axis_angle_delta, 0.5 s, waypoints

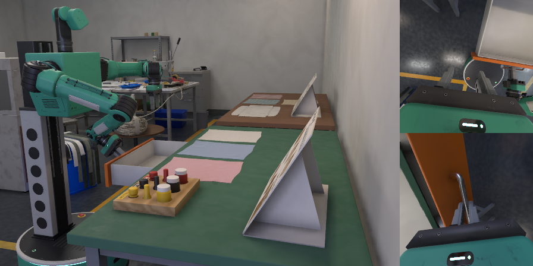R 328 28 715, 77 -1 -64, -64 0 -77, 12. L 380 315 941, 0 -1 -100, -1 -100 1, 59. Base. Camera 1205 -1611 1250, -28 94 -22, 96 28 -2

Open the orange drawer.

right position: -2.6 0.3 0.1; rotation: 0.97 0.21 0.11 0.7; gripper: 0.9
left position: 0.0 0.0 0.0
base: 0.0 0.0 0.0
